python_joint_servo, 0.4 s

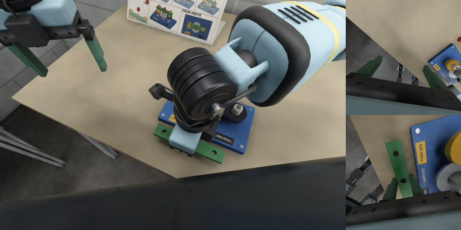R joints 126 24 -95 131 -89 85 48, 332 -63 46, 0 -1 -100, 85 -53 0, 32. L joints 139 39 -89 108 -73 98 -110, 469 165 185, 0 0 -100, 0 -100 0, 110. Torso joints 346. Camera 201 -8 410, 50 -6 -86, -13 -99 0
right.servo_j([2.200, 0.428, -1.661, 2.288, -1.545, 1.490, 0.844])
right.gripper.move(0.032)
left.servo_j([2.428, 0.686, -1.545, 1.882, -1.271, 1.706, -1.921])
left.gripper.move(0.110)
torso.move(0.346)

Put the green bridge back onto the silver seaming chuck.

right.servo_j([2.309, 0.552, -1.533, 2.202, -1.355, 1.597, 0.643])
right.gripper.move(0.020)
